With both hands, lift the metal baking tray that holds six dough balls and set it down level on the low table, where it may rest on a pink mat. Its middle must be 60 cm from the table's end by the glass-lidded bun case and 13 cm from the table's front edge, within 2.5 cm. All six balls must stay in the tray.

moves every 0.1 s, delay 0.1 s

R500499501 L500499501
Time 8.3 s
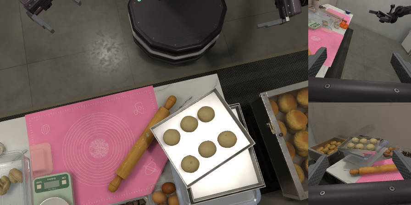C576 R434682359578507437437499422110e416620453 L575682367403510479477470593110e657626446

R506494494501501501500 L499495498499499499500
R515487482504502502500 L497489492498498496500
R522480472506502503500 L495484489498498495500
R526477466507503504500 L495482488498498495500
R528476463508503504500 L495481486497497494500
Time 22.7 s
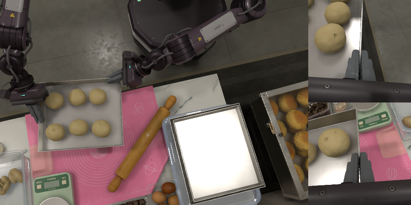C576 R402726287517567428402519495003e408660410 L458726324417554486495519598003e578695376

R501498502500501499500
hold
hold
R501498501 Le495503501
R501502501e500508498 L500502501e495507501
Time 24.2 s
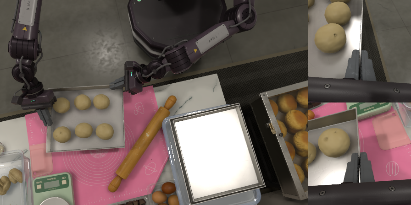C576 R402748287517567428402519495003e408681410 L458748324417554486495519598003e577716377

R501519501e500524498 L500520501e497520500
R501519501e499525498 L500520501e498521500
R501518501e499525499 L500519501e498520500
R501518501e499525499 L501519502e498520500
R501517501e499523499 L501518502e498519500
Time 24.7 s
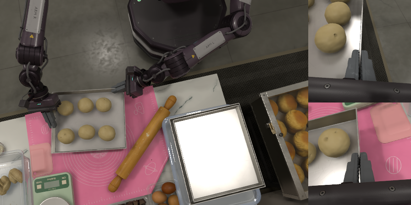C576 R402760287517567428402519495003e408693410 L458760323417554485495519598003e577728377

R500516501e500521499 L500517501e497518500
R500513501e500521499 L500514501e497517499
R501508501e500517500 L500509502e498513499
Re499511500
L501498501
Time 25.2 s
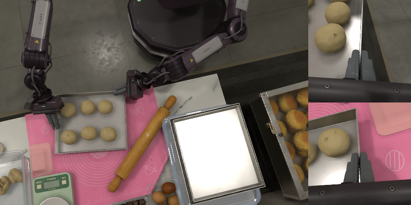C576 R402766287517567428402519495003e408701410 L458767324417554485495519598003e577736377

L501499501499501500500
hold
hold
R499502500 L499503500
R498506498 L498507498
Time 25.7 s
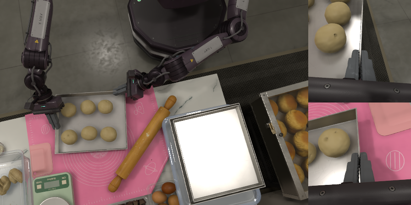C576 R402767287517567428402519495003e408702410 L458768323417554486495519598003e577736377

R498507498 L498508498
R499505499 L498505499
R499502499 L499503500e496496499
R500501499 L499502500500500500519e497494499
L500501500e497496500
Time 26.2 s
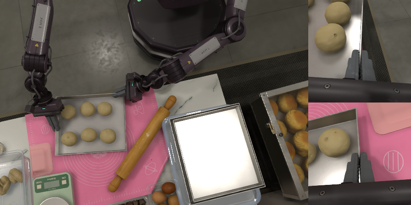C576 R401771285517567428402519495003e408705408 L457771322417554486495518598003e575735377

hold
hold
hold
hold
L502498501
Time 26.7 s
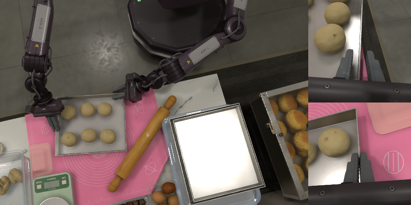C576 R401771285517567428402519495003e408705408 L456772322417554486495518598022e575735377

L510493503
L519487504
L523485504501499501500
L523485504503498503500
L521490504507496506500
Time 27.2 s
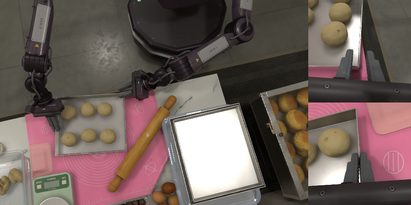C576 R401771285517567428402519495003e408705408 L466766323416552485493516598022e586736376

L519496503510494507500
L513508501510494507500
L506517500508495506500
L497516499
R500497501 L491510499502499501500
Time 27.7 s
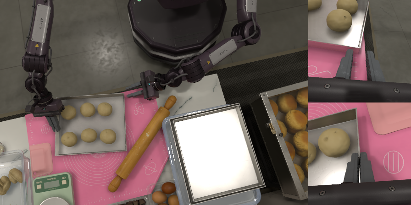C576 R401771285517567428402519495003e408705408 L471771323412546485483500599022e592745378

R499494496501500500500 L488503499
R498493492501498500500 L490500499500498500500
R498495492501498500500e501518487 L492498498499497500500
R496496494501499500500e502510488 L492499499
R494497495500499499500e504498488 L493499499500498500500
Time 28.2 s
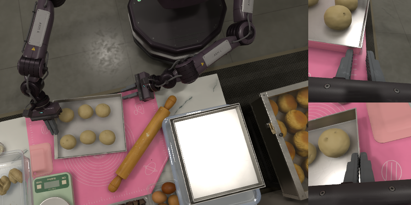C576 R399769281519568429402518491003e408710404 L466772322413546483480500598022e588745378

R495497492500499499500e507488484 L492499498500497500500
R497495488500497500500e511481477 L489498497500497501500
R498496485500495500500 L487499496500496500500
R497497485500495499500 L487499496499496500500
R497498486501496499500 L489499496499497500500
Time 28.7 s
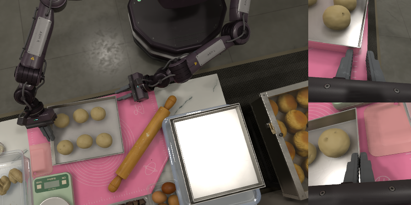C576 R396770274525568431403519483003e414704392 L459772320414545477474500597022e581744379

R498499489500498499500 L492499497500497500500
R498501493499499499500 L494498498
R499501498500500499500
hold
hold
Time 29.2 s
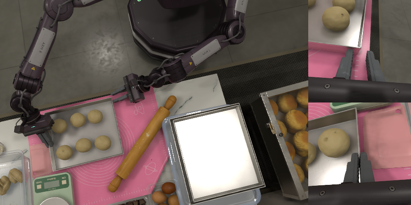C576 R395771270529567432404519478003e417706385 L456772319415546475472500596022e578744379

L500499501
hold
hold
R501497502
R501497503
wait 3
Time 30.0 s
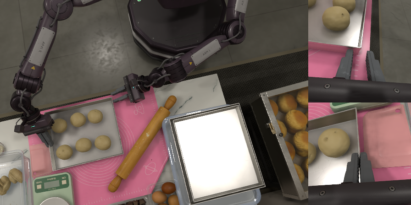C576 R395771270529567432404519479003e417706386 L456772319415546475472499596022e578744379

R501498501500500500519
hold
hold
hold
hold
hold
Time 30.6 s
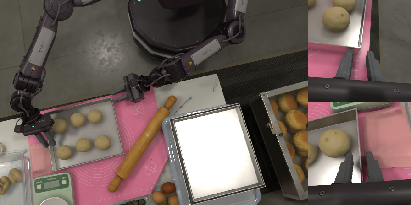C576 R395771270529567432404519479022e417706385 L456772319415546475472500596022e578744379

R499492506 L505494502
R496482513 L514485506
R492473520 L522478510
R491469526e488498524 L526474515e528505500
R490468531e487505526 L528473520
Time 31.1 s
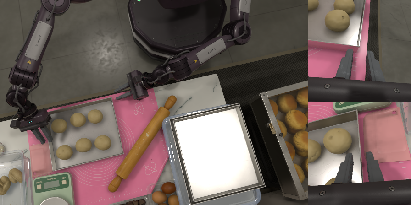C576 R392763276528567432404519479022e413703394 L463765322415545475471500596022e588745378

R490469535500500500500e488513524 L529474525500500500500
R490472536500500500522e491518518 L527476527500500500522
R492478533e493520512 L522482526
R494486526 L515488521
R498494515501499500500 L507494511
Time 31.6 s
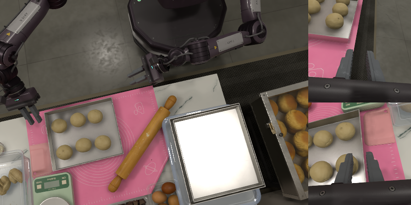C576 R387748293529566431404519479029e408713404 L477753335415545474471500596033e602747380

hold
hold
hold
R501498502
hold
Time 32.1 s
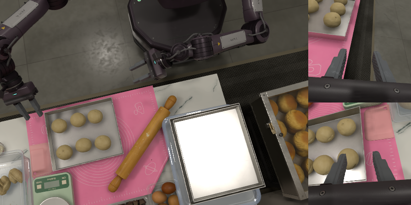C576 R387748295529567432404520478044e408713404 L477752337415545475471500596044e602747380

hold
hold
hold
hold
hold
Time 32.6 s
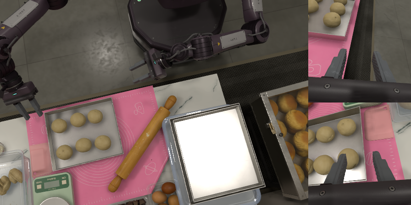C576 R387748295529567432404520478044e408713404 L477752337415546475471500596044e602747380

hold
hold
hold
hold
hold
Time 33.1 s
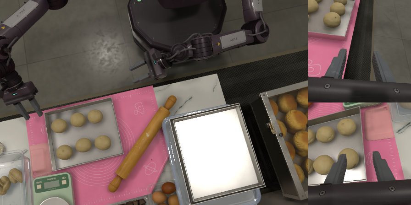C576 R387748295529567432404520478044e408713404 L477752337415545475472500596044e602747380

done
